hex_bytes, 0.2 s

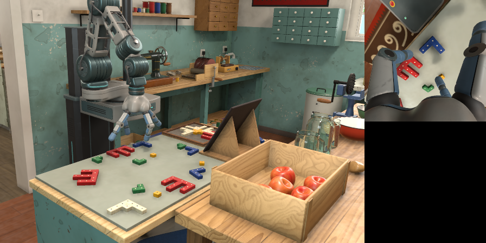R -162 432 1285, 0 100 0, 77 0 -63, 84, tips 0 -52 157, 124 0 138, 0 51 157, -124 0 138. Base. Camera 507, 1 28 96, 100 -3 0

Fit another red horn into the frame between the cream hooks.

62B7B8868800800800792800800800800800800800800800800800800800800800
